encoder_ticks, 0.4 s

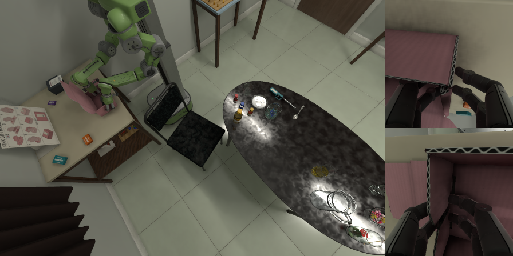R joints -21 -9 72 35 30 -126 -33, 506 -105 15, 4 -26 -97, -9 96 -26, 0, tips 18 -7 146, 18 5 144, -18 4 144, -18 -8 146. L joints -10 -48 76 76 26 -87 -52, 492 122 41, 50 -10 -86, -1 99 -12, 11, tips 18 16 144, 18 -11 143, -18 -11 143, -18 13 144. Torso joints 654. Base. Camera 209 1085 1092, -12 -34 -93, -79 60 -13
1813,1940,2872,2448,2385,611,1678,0,18,-7,146,18,5,144,-18,4,144,-18,-8,146,1932,1498,2917,2914,2344,1057,1458,11,18,16,144,18,-11,143,-18,-11,143,-18,13,144,654,0,0,2048

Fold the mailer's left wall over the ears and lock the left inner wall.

1814,1946,2861,2443,2383,618,1673,0,18,22,126,18,-32,117,-18,-33,117,-18,35,113,1900,1507,2922,2907,2287,1034,1484,0,18,6,141,18,1,139,-18,6,136,-18,-3,138,654,0,0,2048
